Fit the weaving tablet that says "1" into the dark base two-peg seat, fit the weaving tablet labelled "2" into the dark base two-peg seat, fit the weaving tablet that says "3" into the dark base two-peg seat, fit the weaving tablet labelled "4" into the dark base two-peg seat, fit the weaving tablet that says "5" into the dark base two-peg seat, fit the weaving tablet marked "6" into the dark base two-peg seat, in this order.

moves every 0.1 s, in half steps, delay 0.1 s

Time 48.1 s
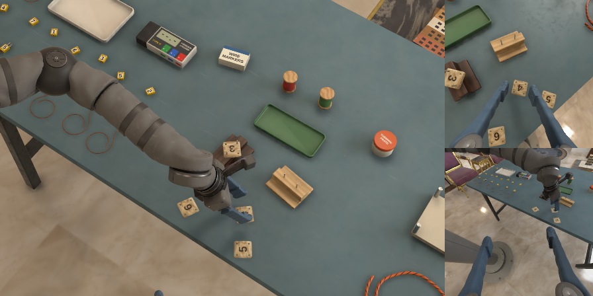C561 R458830353497567574599494509124e430844252 L517887425541591507516501401047e420809465

L507534495493508541500
L507532495494506538500
L505530495496504528500
L501526496
L500520500
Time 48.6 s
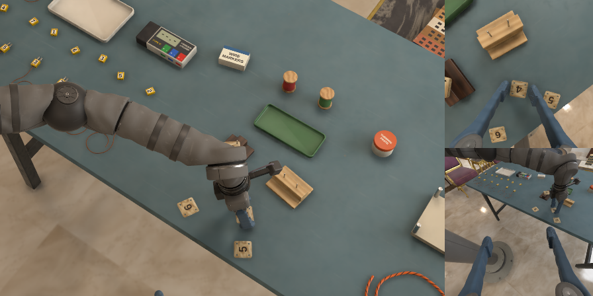C561 R458830353497567574599494509124e430844252 L518893424517598502512500401047e427810444

hold
hold
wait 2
L500512502500500500490
L500512502500500500490
L500512502500500500490
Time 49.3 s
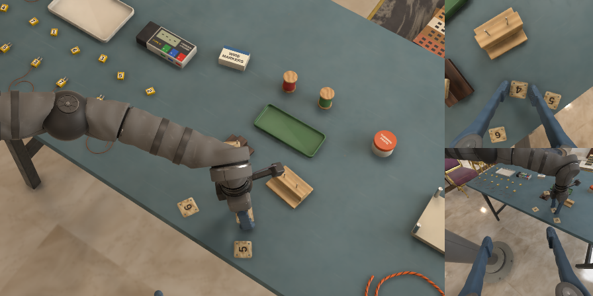C561 R458830353497567574599494509124e430844252 L518894424516599502511500401047e428811440

hold
L498512500500500498490
L498512500500500498490
hold
hold
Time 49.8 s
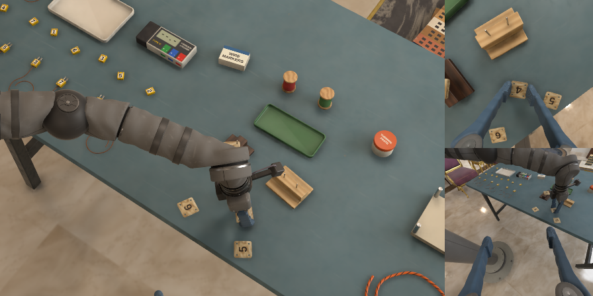C561 R458830353497567574599494509124e429844252 L518894424516599502512500401034e428811440

hold
hold
L500490500500500498500
L499464504501502494500
L500428518501502486500
L495400540502502480500
